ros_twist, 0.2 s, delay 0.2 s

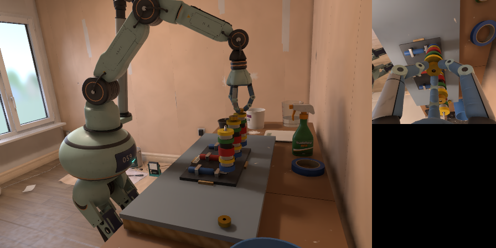R 532 119 1000, 0 1 -100, 76 -65 0, 25, tips 0 -20 146, 18 7 146, -18 11 146. Base. Camera 713 -817 1196, -39 88 -25, 92 38 -8

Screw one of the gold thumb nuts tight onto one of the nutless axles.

twist: {linear: {x: 0.000, y: 0.000, z: 0.000}, angular: {x: 0.02, y: 0.03, z: -2.23}}
gripper: {position: 0.010}
thumb: {thumb_x: 0.000, thumb_y: 0.000, thumb_z: 0.000}
index: {index_x: 0.000, index_y: 0.000, index_z: 0.000}
middle: {middle_x: 0.000, middle_y: 0.000, middle_z: 0.000}
cmd_vel: {linear: {x: 0.000, y: 0.000}, angular: {z: 0.00}}
